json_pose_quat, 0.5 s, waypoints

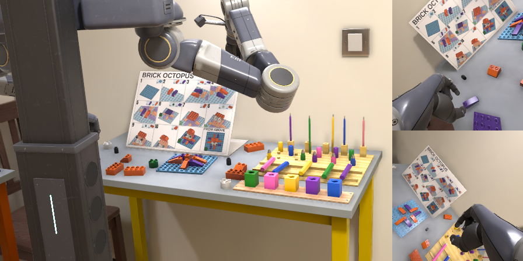R 398 -318 312, 0 0 -100, 99 17 0, 9, tips 15 30 124, 15 64 126, 6 43 74, -10 40 66, -22 40 59. L 454 230 66, 0 0 -100, -93 37 0, 16, tips 14 -25 125, 16 -69 125, 6 -43 74, -10 -40 66, -21 -39 60. Base. Camera -1179 -675 600, 92 29 -27, 28 -96 -7
{"right": {"position": [0.398, -0.318, 0.312], "rotation": [0.000, -0.644, -0.765, -0.001], "gripper": 0.009, "thumb": [0.015, 0.030, 0.124], "index": [0.015, 0.064, 0.126], "middle": [0.006, 0.043, 0.074], "ring": [-0.010, 0.040, 0.066], "little": [-0.022, 0.040, 0.059]}, "left": {"position": [0.454, 0.230, 0.066], "rotation": [0.001, -0.562, 0.827, 0.000], "gripper": 0.016, "thumb": [0.014, -0.025, 0.125], "index": [0.016, -0.069, 0.125], "middle": [0.006, -0.043, 0.074], "ring": [-0.010, -0.040, 0.066], "little": [-0.021, -0.039, 0.060]}, "base": [0.000, 0.000, 0.000]}

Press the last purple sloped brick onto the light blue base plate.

{"right": {"rotation": [0.000, -0.644, -0.765, -0.002], "gripper": 0.008, "thumb": [0.015, 0.029, 0.124], "index": [0.015, 0.063, 0.126], "little": [-0.021, 0.040, 0.059]}, "left": {"position": [0.453, 0.229, 0.023], "rotation": [0.000, -0.566, 0.824, 0.001], "thumb": [0.014, -0.024, 0.125], "index": [0.015, -0.069, 0.125], "middle": [0.006, -0.043, 0.075]}}
